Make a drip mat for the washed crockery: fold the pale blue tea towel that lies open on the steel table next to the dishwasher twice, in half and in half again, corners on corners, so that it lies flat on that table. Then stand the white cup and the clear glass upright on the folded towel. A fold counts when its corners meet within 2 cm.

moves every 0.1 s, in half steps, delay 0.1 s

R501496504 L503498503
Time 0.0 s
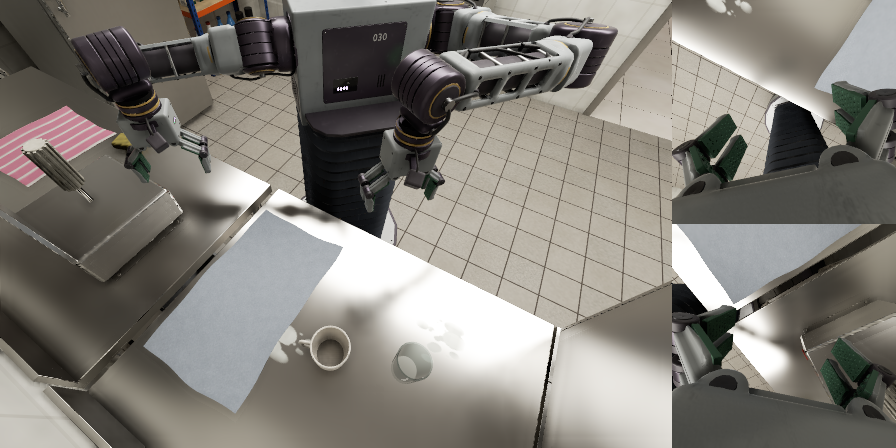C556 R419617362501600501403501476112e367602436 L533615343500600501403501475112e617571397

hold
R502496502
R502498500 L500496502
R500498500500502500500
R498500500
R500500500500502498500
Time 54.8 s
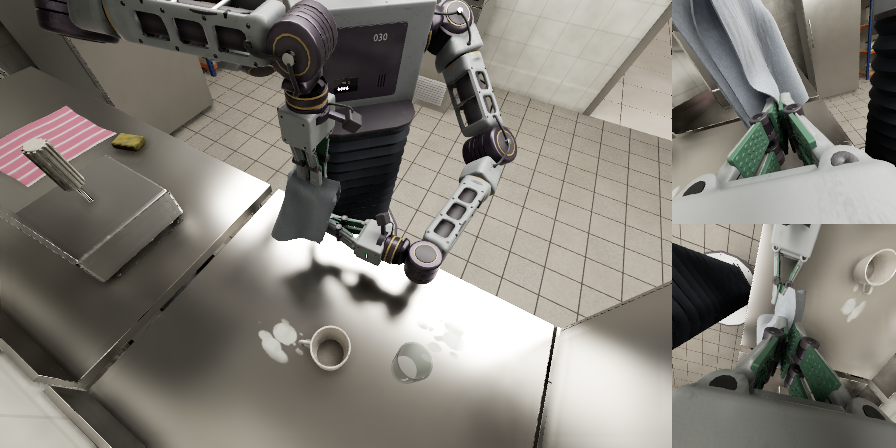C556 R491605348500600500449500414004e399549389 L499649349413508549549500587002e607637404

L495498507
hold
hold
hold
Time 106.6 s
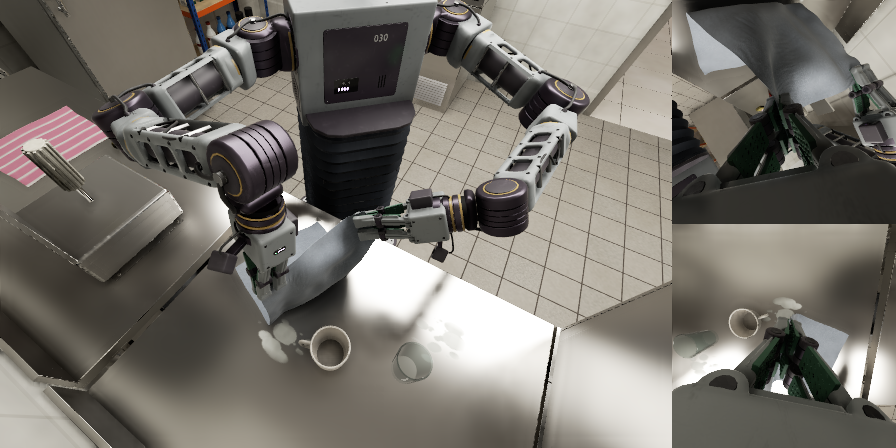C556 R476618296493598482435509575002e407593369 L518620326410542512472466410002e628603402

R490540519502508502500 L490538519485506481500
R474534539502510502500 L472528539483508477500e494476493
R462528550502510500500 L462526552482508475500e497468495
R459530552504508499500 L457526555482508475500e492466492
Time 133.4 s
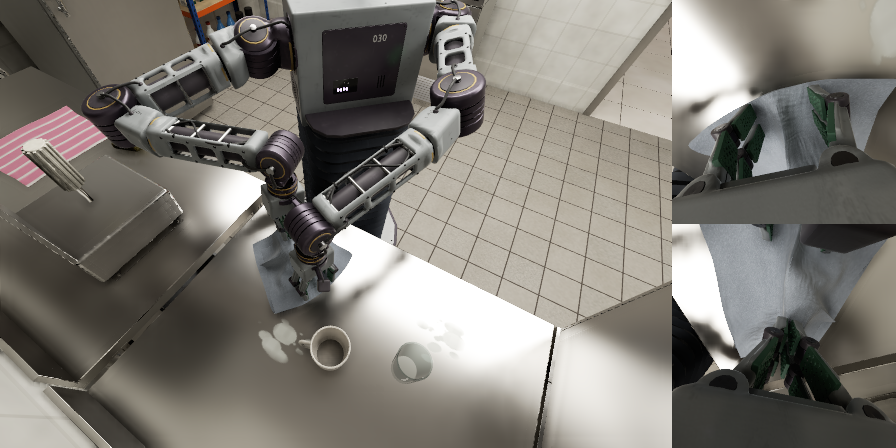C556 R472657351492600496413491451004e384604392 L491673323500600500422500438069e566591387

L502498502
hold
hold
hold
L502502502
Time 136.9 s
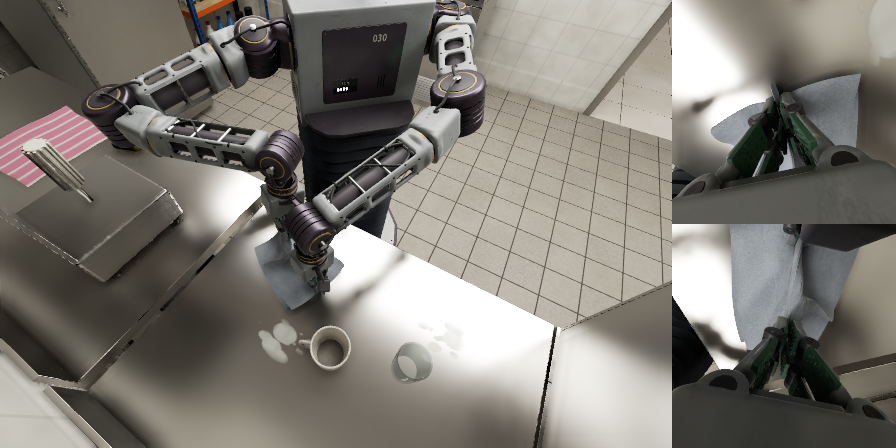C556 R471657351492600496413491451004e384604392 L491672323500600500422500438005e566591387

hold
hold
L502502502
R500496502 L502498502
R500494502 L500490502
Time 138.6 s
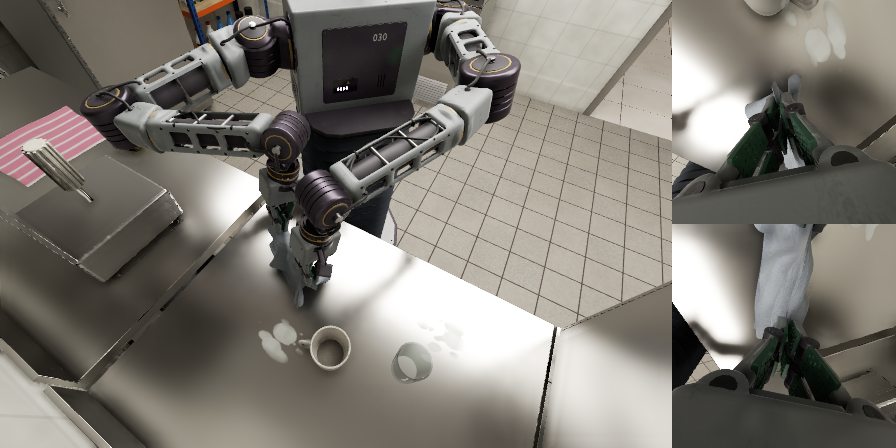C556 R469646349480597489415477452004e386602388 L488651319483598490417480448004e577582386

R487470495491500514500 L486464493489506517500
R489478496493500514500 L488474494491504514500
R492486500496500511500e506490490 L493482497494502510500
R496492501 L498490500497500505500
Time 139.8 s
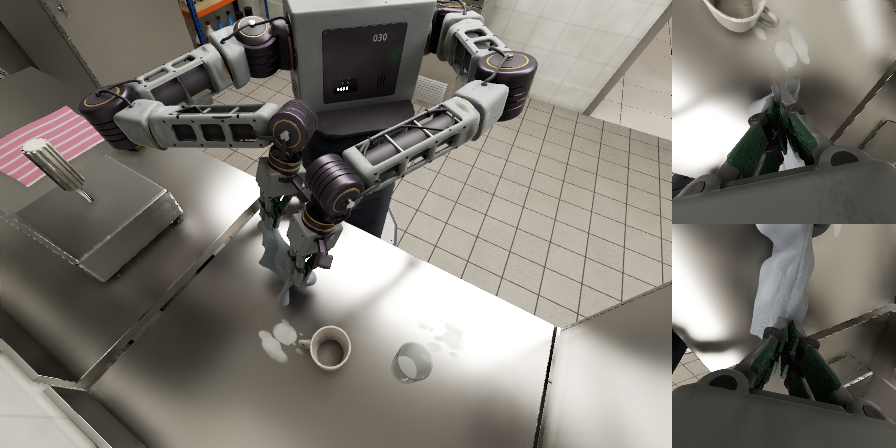C556 R466639347469593483419464454004e388600385 L484643316469593482419465454004e583581387

hold
hold
hold
hold
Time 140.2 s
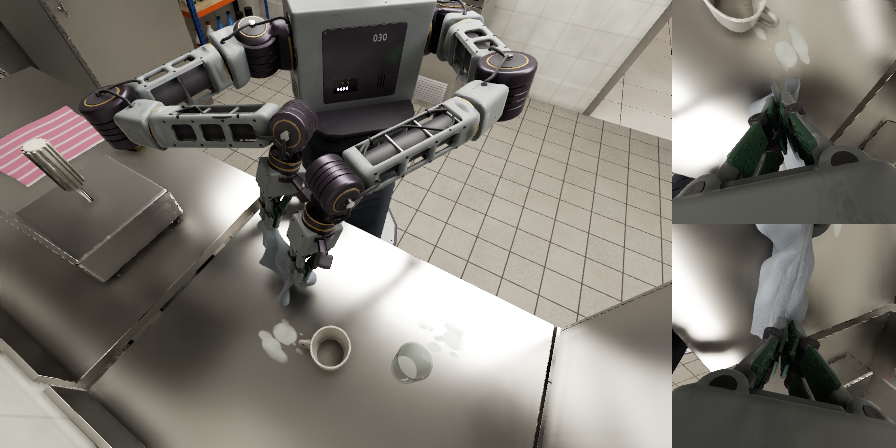C556 R466639347469593483419464454004e388600385 L484643316469594482419465454004e583581387

hold
hold
R514494509503496495500e500490498 L517496511502496498500
R529494518506492490500e501484496 L536494523505492495500
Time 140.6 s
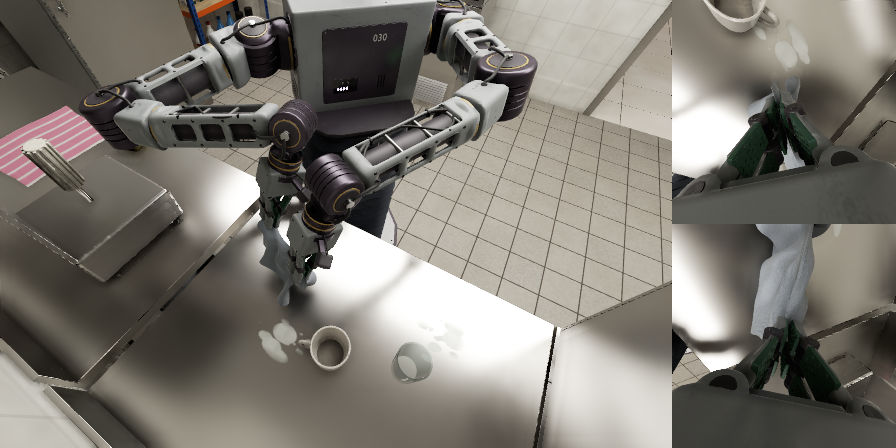C556 R466640347469593483419464454004e388600385 L484643316469594482419465454004e583581387

R545492527509488486500e505490493 L557490534508490490500
R557492532514484480500 L573488541509486486500
R563490535516484478500 L580488545511484485500
R563494535516484480500 L580494547511482485500e546476514
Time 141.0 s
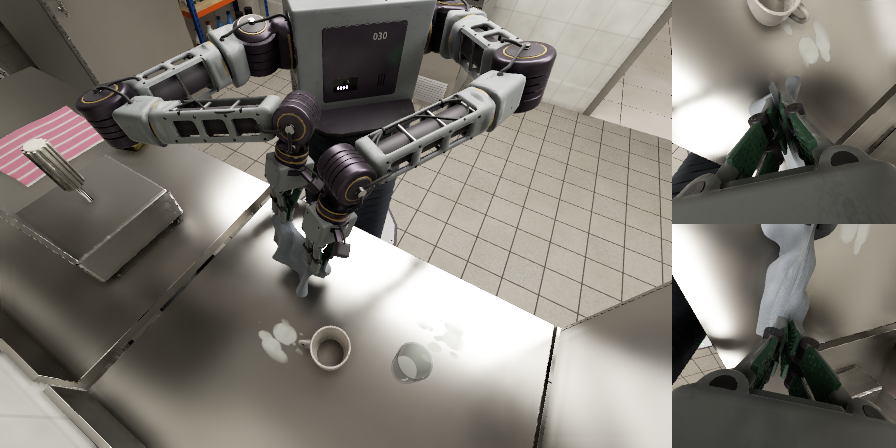C556 R474638352480597487420476445004e390597384 L495642322477596484421472446004e591576388

R561496533514482482500 L578494548511482487500e545474517
R558498532514482482500e520506481 L577496550512482489500e549480518
R560496531515482484500 L577496548510484490500e551484519
R561496533515484484500 L579494550510484490500e552486521
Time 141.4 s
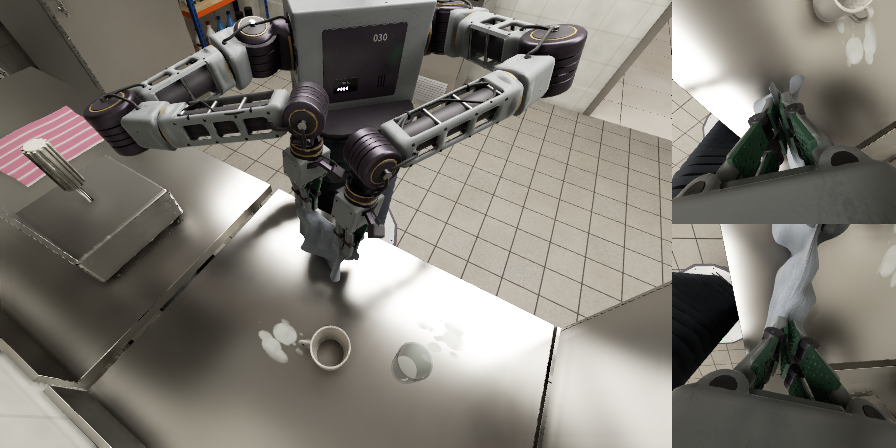C556 R487638359495600496426494434004e394599380 L511642332487599490427484434004e603571392

R563498535515484484500 L579498552510482490500e552490523
R561498533513482487500 L577498550510482492500e551488525
R560500531512482489500 L577500550509482494500e554490529
R560502531512484489500 L575500551507482494500e557494532
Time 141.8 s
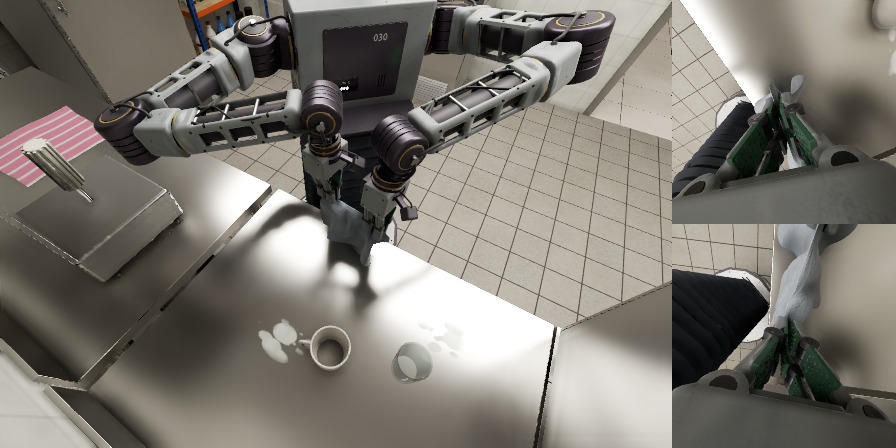C556 R500638366505600507435509425004e400602374 L528641342495600495435493425004e615567397

R561504533512484491500 L575502553505484495500e557496536
R560504531510484492500 L575504551505484497500e558498540
R558508530510484492500 L573508549505484497500e556500541
R554516529512486491500 L566514547503486497500e550506538
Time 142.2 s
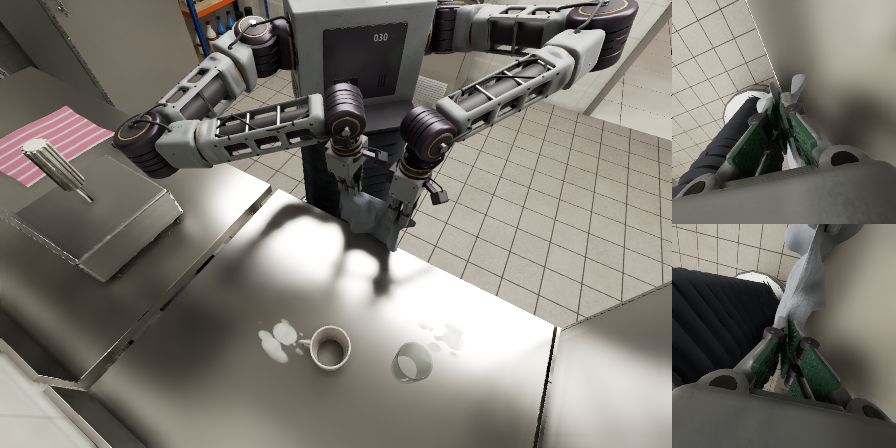C556 R513639372511598517445520418004e410605368 L543642353498600498444497417004e628565406

R545532525513492493500 L551530536502490498500e539514528
R531548518513496493500 L536546525e523522513
R519554510510498492500 L522554514502500500500e511522502
R511556504510500492500 L512554508502502500500
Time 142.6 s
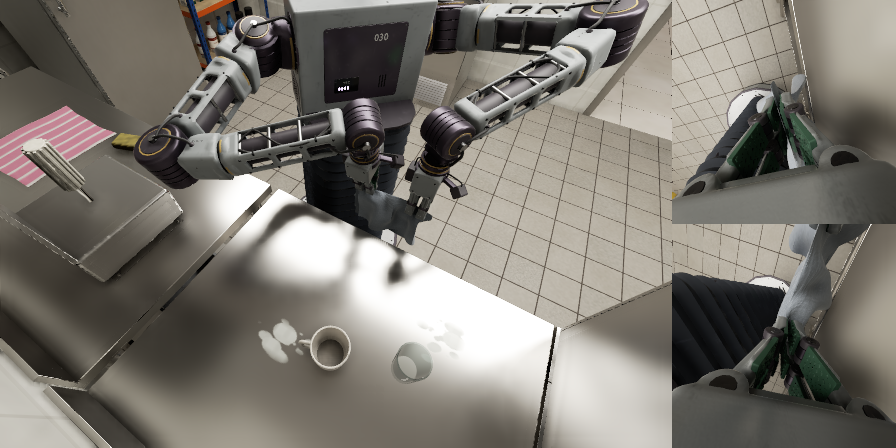C556 R523646377514595526453530417004e417611366 L555649360500600499450499413004e637568413

R502554498509502494500e492544518 L504552501500506500500
R497548495509500496500e490540519 L500546498500506500500
R495538497505500497500e490520512 L497534497500504500500
R495526497503500497500e492510508 L498524498500504500500
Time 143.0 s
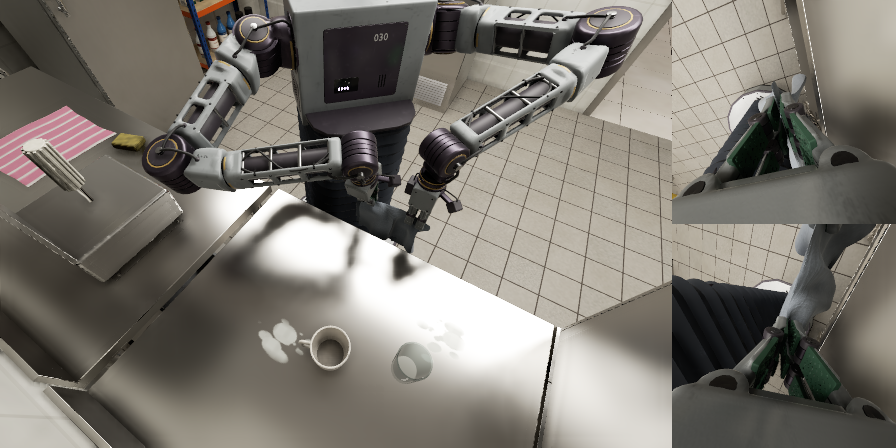C556 R525658377519592534454538420004e415619369 L556661360500600500448500415004e638572411

R498512500 L498512500
hold
L500496502
hold
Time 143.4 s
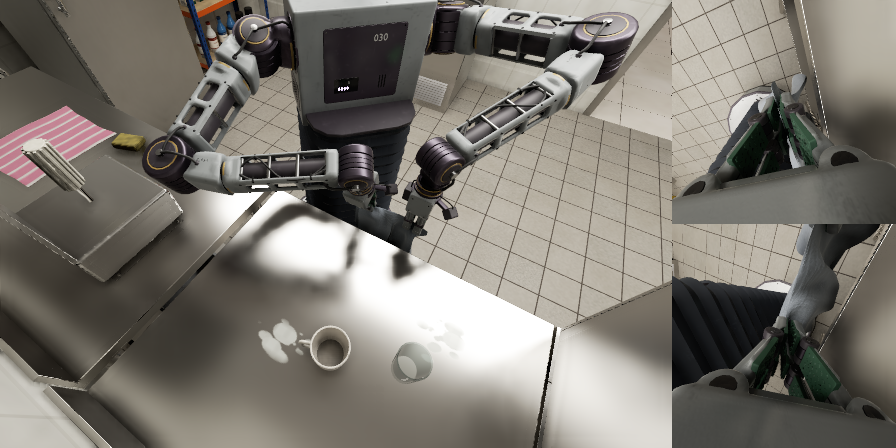C556 R524662376520591535455540420004e414621371 L556665360500600500446500416004e637574410

hold
hold
L498496500
hold
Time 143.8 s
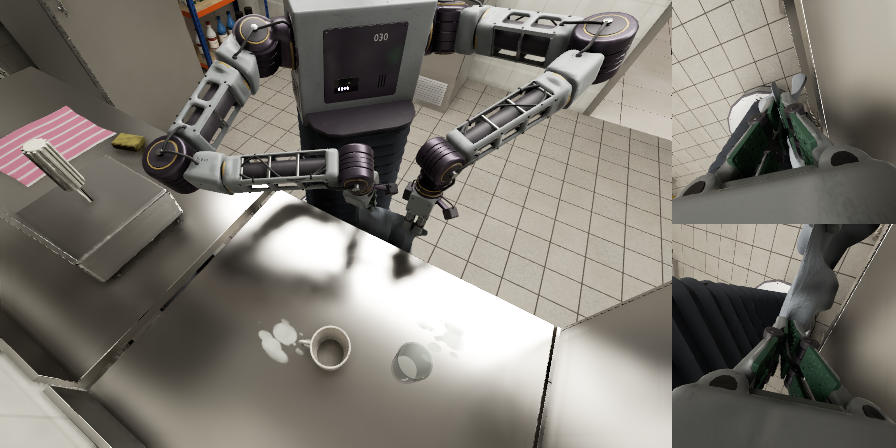C556 R524662376520592535455540420004e414620371 L556665360500600500446500416004e637574410

L498498500
hold
hold
hold
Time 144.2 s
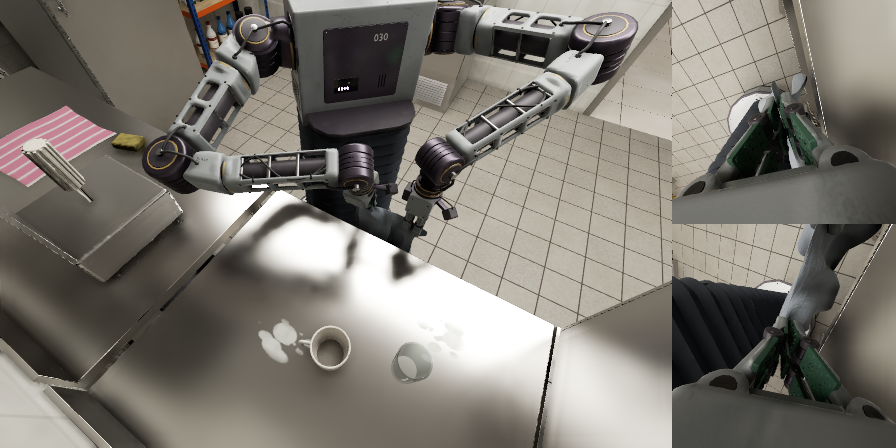C556 R524662376520592535455540420004e414620371 L556665359500600500446500416004e636574410

hold
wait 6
R495500495 L497498495502500498500
R491504486 L493502487505502497500
R484508475 L487506478511504493500
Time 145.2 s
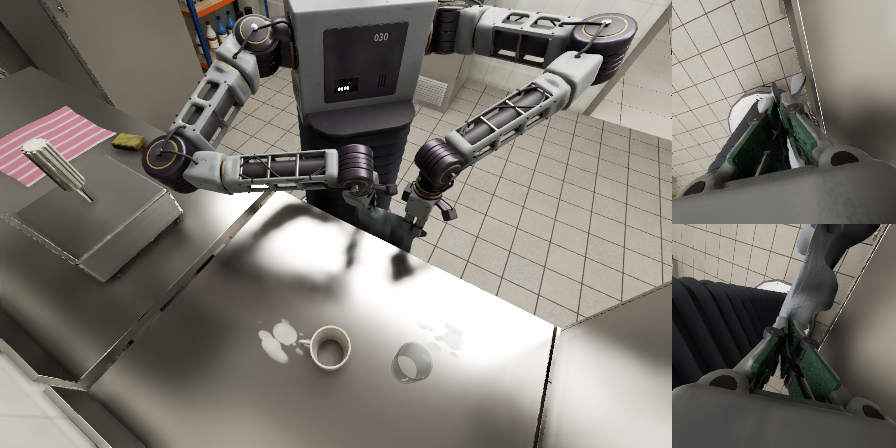C556 R523662375520592535455540420004e414620371 L555665358501600501446502416004e636574409

R481510469502500500500 L481508471512506491500
R478510468 L480506468512508489500
R478508468 L480504468512510489500
R480506468 L481502469512512489500
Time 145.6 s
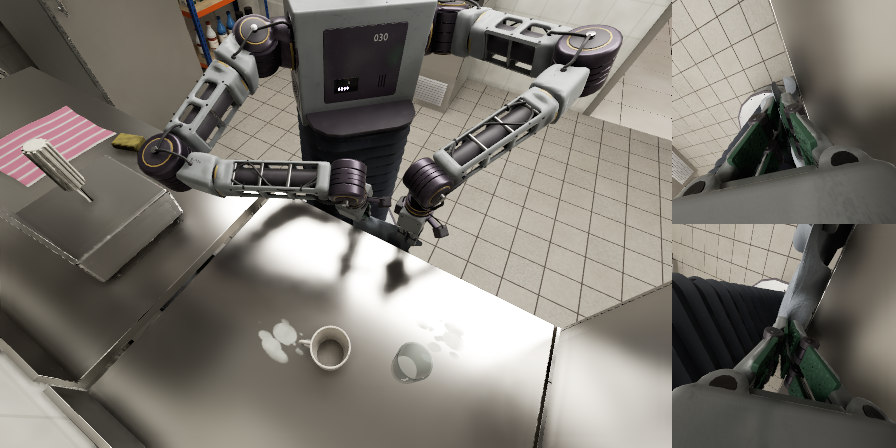C556 R519665368520591536455541421004e411620372 L552667352508599511442513420004e626576401

R480504466 L481502469512514489500
R478502466 L480502468512516489500
R478502464 L478500468510514492500
R477502462 L478498464506512492500
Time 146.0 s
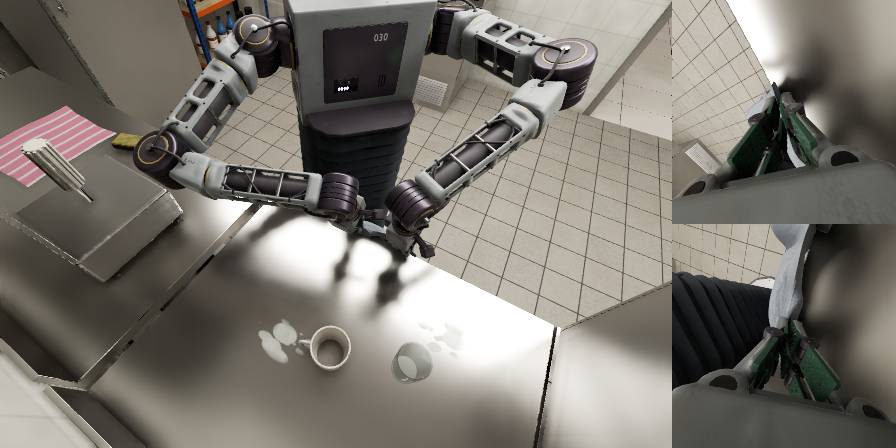C556 R515666360520591536455541421004e409620373 L547668344517597519436526428005e613579394

R476500458 L477500462505510493500e433512476
R476500458 L477500462505510495500
R476500458 L477498460503510495500
R476500458 L477498460
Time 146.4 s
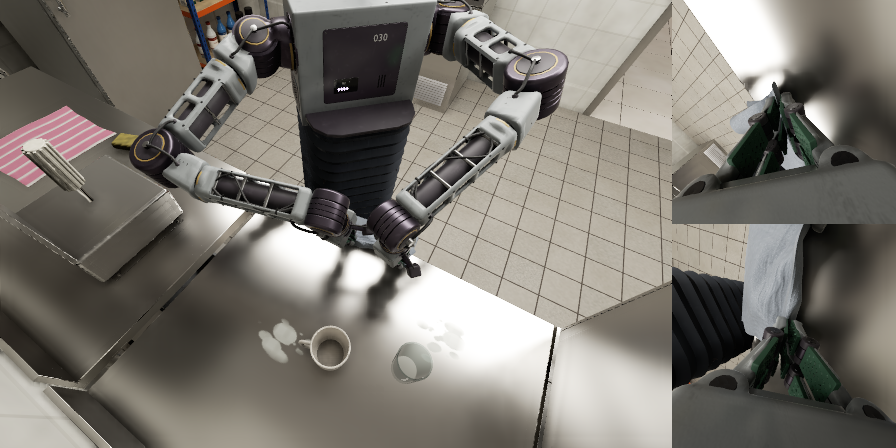C556 R509667351520591536455541421004e407619374 L542668336523595523432533435004e600582389

R476500458 L477498460500504498500
R476500458 L479498460
R477500460 L479500460
R478500464 L479500464
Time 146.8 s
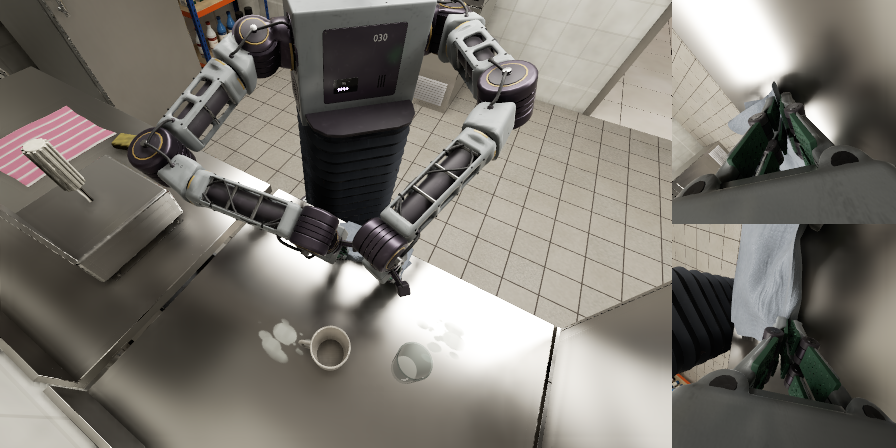C556 R504668341520591536455541421004e407618374 L536668326525594523431534437004e588586386

R480500468e505492495 L481498469498500500500
R486498476 L487500478
R493496485 L495498487
L499498496
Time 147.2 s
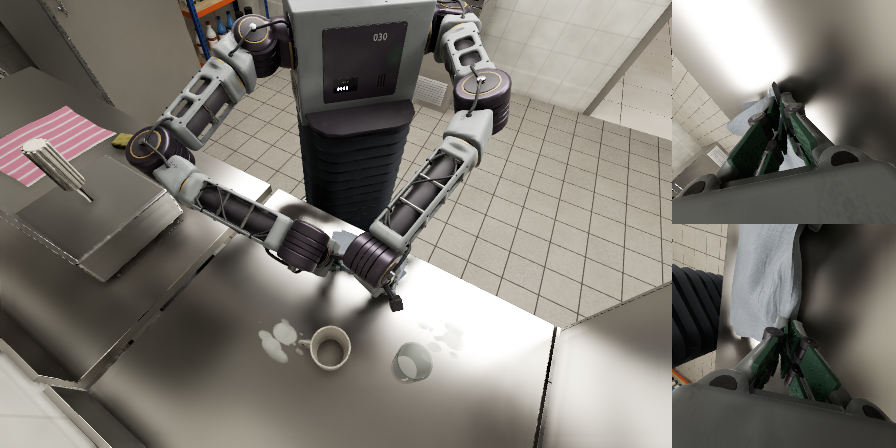C556 R500668334520591536455541421004e407616373 L532669319525594523431534436005e577590386

R500498502
hold
hold
R498496498500500500514 L498498500500500500514
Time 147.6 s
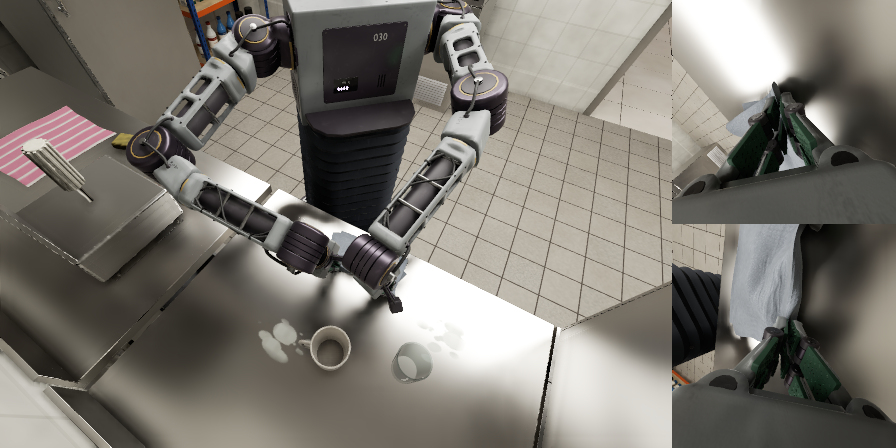C556 R500668334520591535455541421004e407616373 L532669319525594522431534436005e576591386

R497496495500500500527 L495496497500500500527
R494492491498500500500 L490494494500500502500
R493490487495500503530 L488490490497500505521
R492488483493500504500 L486490491495500505500
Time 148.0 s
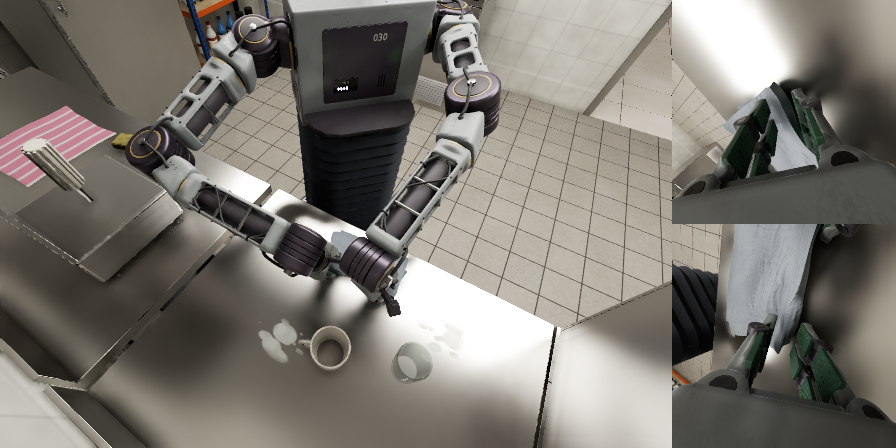C556 R498668332520592535455540420034e407616373 L530668317524594523430533436034e573592386

R492488483493500504510 L487488489495500505511
R490488484487500507500 L485488487492500510500
R490490484480500513506 L483490487487500513506
R492490483475500516500 L482490486483500516500
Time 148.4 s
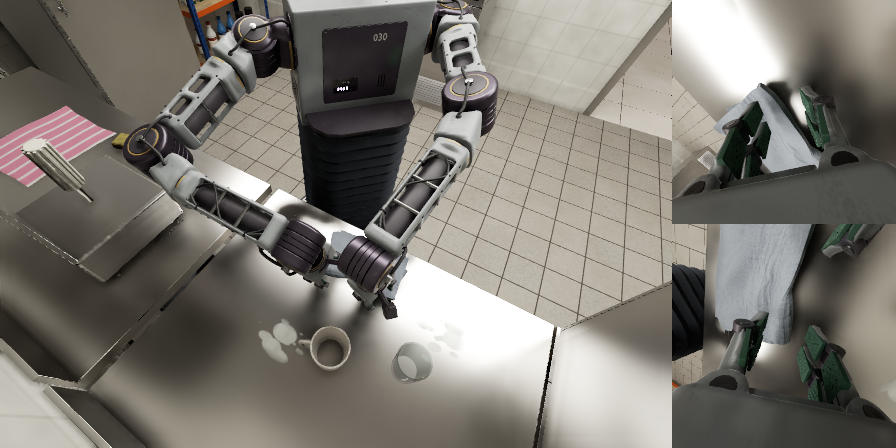C556 R496666328516595527453532417053e407614373 L527667314519597518429526435053e571591386

R493486485473500516500e503494495 L482486486484500518500e526486498
R494468491474500514500e499480494 L490468490486500518500e535476500
R495450497478500511500 L495450497487502515500e542470503
R498442500482500510500 L503440505489504515500e548466504
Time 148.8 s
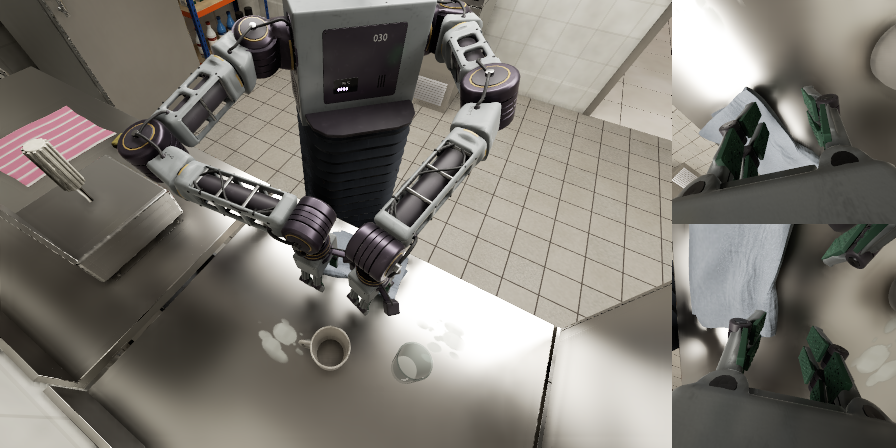C556 R494662324505599509451510413056e406611372 L523662311507600506426509433056e579587386

R501448506486500509497 L511442514490508512497e553468507
R504466509 L526456525495520507500
R505486513 L541472538498532502500
R505498513500500500500 L549478542500536500500
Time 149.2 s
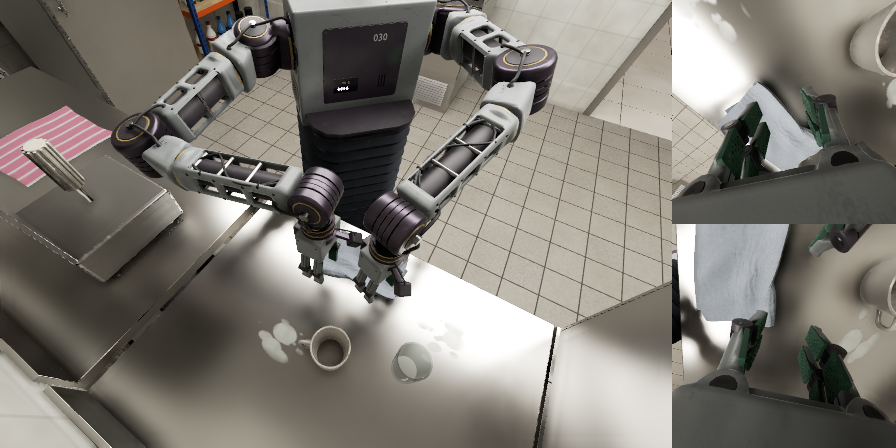C556 R494653325500600500451500413053e406607371 L527652314500600500419500441053e592579388

R505498515 L547480545502536500500
R504498516 L547480547502538500500
R504498516500500500497 L549480546500538500497e556484522
R504498516 L549480544500538500500
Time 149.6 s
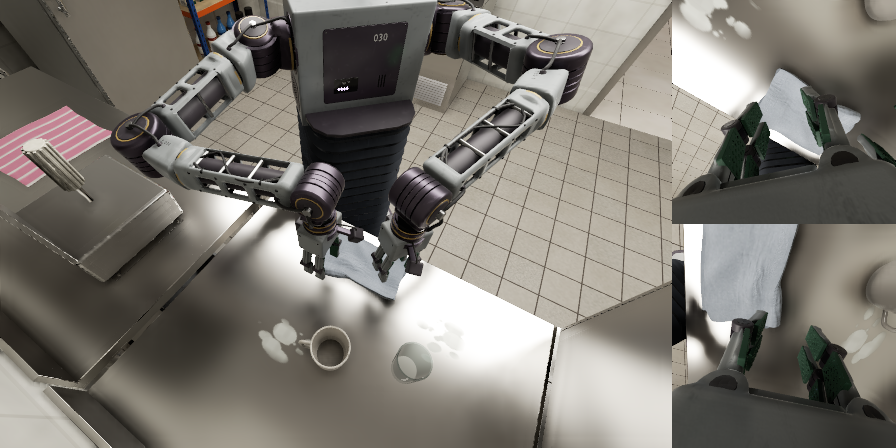C556 R495653328500600500451500413053e405607372 L537648323500600500406500466053e607576392

R505496515 L547482545502538498500
R505496513 L542490548502536498500
R505498513 L538494551502536500500
R505498513 L536496551502538500500
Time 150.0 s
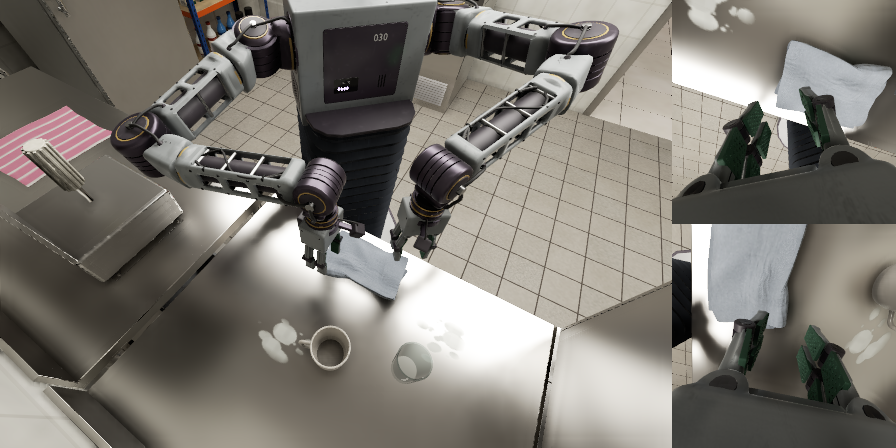C556 R496653331500600500451500413050e405607372 L546646333500600500400500493050e620573398

R505496513 L539498553502538500500
R505496513 L537498553500536500500e544498531
R505496513 L534496552500536500500
R505496515 L537496553502536500500
